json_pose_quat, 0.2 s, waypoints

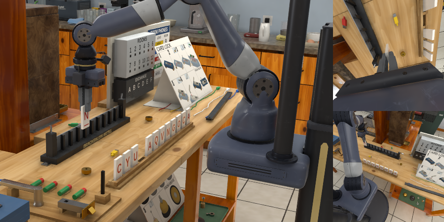R 525 261 971, -1 0 -100, -100 0 1, 7. Base. Camera -239 1512 1389, 36 -89 -28, -92 -38 5
{"arm": {"position": [0.525, 0.261, 0.971], "rotation": [0.003, 0.708, -0.706, -0.001], "gripper": 0.007}, "base": [0.000, 0.000, 0.000]}

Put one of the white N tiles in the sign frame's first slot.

{"arm": {"position": [0.574, 0.276, 0.967], "rotation": [-0.001, 0.708, -0.706, 0.000], "gripper": 0.000}, "base": [0.000, 0.000, -0.001]}
